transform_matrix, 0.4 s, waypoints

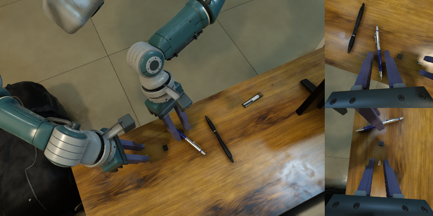R 397 22 32, 0 50 -87, 100 0 0, 21. L 385 132 29, 39 16 -91, 39 -92 0, 26. Camera 610 6 671, -42 15 -89, 42 91 -4
right matrix: 0.003 1.000 0.001 0.397 0.867 -0.003 0.498 0.022 0.498 -0.001 -0.867 0.032; gripper: 0.021
left matrix: 0.837 0.386 0.388 0.385 0.350 -0.922 0.163 0.132 0.421 -0.001 -0.907 0.029; gripper: 0.026

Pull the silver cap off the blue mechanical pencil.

right matrix: 0.006 1.000 -0.004 0.361 0.868 -0.003 0.497 -0.004 0.497 -0.007 -0.868 0.089; gripper: 0.050
left matrix: 0.838 0.386 0.386 0.381 0.350 -0.922 0.164 0.130 0.420 -0.002 -0.908 0.088; gripper: 0.048
